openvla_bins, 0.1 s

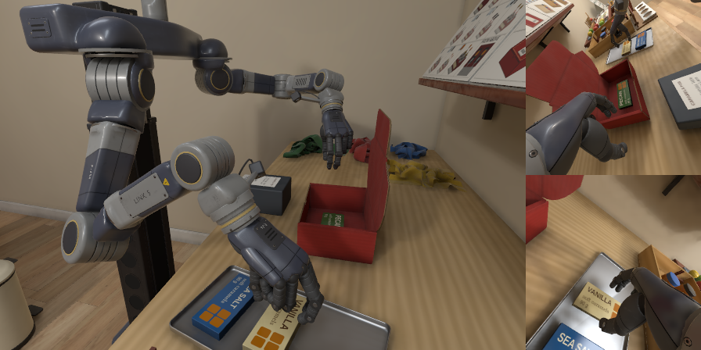R 28 189 434, 1 94 34, 88 16 -45, 60, tips 15 9 125, 24 84 126, 6 84 125, -10 40 66, -22 39 60. L 188 -42 828, 1 94 34, -5 -34 94, 59, tips 15 -10 124, 23 -84 125, 6 -84 125, -9 -41 66, -21 -39 60. Base. Camera 378, -1 -94 -34

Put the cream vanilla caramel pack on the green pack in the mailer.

128 134 130 128 128 128 158 128 128 128 128 128 128 128 128 128 128 128 128 128 128 128 128 128 128 128 128 128 157 128 128 128 128 128 128 128 128 128 128 128 128 128 128 128 128 128 128
